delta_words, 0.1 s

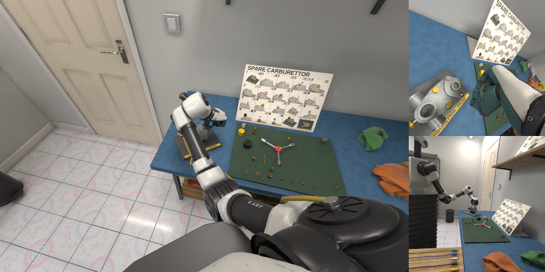R 42 563 530, -1 100 0, 73 0 68, 0, tips 19 34 107, 19 54 107, 7 44 66, -10 42 59, -22 40 53. Base. Head -26 49. Camera 694, 0 76 65, 100 0 0

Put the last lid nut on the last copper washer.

R left 15 down 1 away 2 cw 16 close 1t500503498i501497498m500500500r500500500l500500500 E501500
